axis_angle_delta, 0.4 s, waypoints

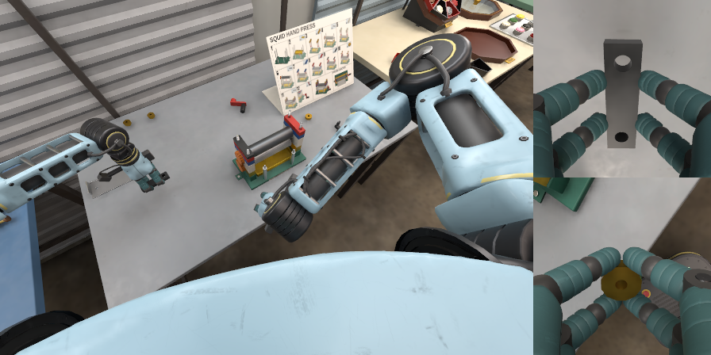R 299 -69 131, 41 0 -91, -55 -80 -25, 1, tips 19 -9 130, 19 9 131, -19 8 131, -19 -8 130. L 480 281 93, 0 0 -100, 90 43 0, 19, tips 18 18 130, 19 -18 130, -19 -18 130, -19 18 130. Base. Camera 110 -13 674, 46 -10 -88, -21 -98 0

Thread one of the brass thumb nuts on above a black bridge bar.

right position: 0.4 0.1 -0.1; rotation: -0.17 0.98 -0.09 0.3; gripper: 0.2; thumb: 0.0 -0.1 0.1; index: 0.0 0.0 0.0; middle: 0.0 0.0 0.0; ring: 0.0 -0.1 0.0
left position: 0.4 0.1 -0.2; rotation: -0.13 0.99 -0.05 0.3; gripper: 0.4; thumb: 0.0 -0.5 -0.1; index: 0.1 1.0 -0.3; middle: 0.1 1.0 -0.3; ring: 0.1 -1.1 -0.4
base: 6.5 1.4 -6.4
